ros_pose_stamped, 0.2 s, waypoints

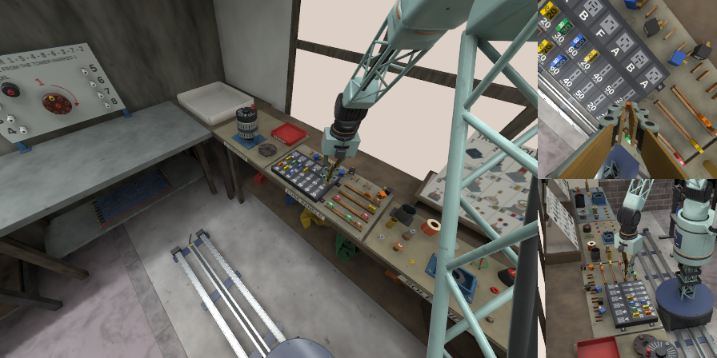R 624 485 83, 0 -2 -100, 63 -77 1, 7. Base. Camera 35 266 711, 47 48 -74, 71 -70 0
pose: {position: {x: 0.6243, y: 0.4849, z: 0.0827}, orientation: {x: 0.942, y: 0.335, z: -0.003, w: 0.008}}
gripper: {position: 0.0071}
base: {forward: 0.0000, left: 0.0000, turn_left: 0.000}

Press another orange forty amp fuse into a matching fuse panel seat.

pose: {position: {x: 0.6067, y: 0.5399, z: 0.0817}, orientation: {x: 0.980, y: 0.197, z: -0.002, w: 0.002}}
gripper: {position: 0.0004}
base: {forward: 0.0000, left: -0.0006, turn_left: 0.000}
